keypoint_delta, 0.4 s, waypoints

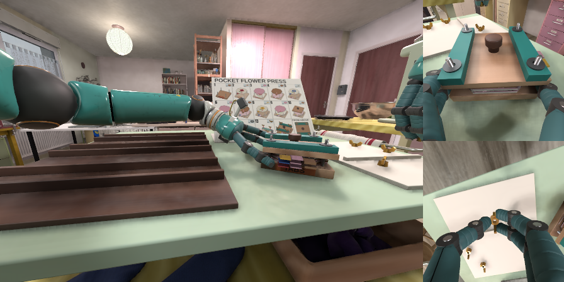R 391 43 252, 0 100 0, -99 0 10, 5, tips 0 -12 145, 12 10 147, -12 10 147. L 144 101 331, 81 43 -39, -46 5 -89, 117, tips 0 68 146, 12 -66 146, -12 -65 147. Base. Camera 924, 0 23 97, 100 0 0

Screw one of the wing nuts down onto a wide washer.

R431470542496499496507499503t500506497i500494498m500494498 L500503499507502517493498489t500470503i500515503m500526503 B500500500
